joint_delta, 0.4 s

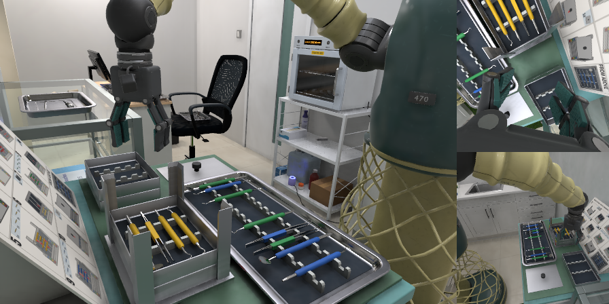R joints 135 32 22 94 -47 -56 -9, 815 -334 169, 0 0 -100, 56 -83 0, 78. Torso joints 660. Camera 1109 223 375, -66 -67 -35, -72 69 3

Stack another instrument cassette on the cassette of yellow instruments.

R519523406485534531694500
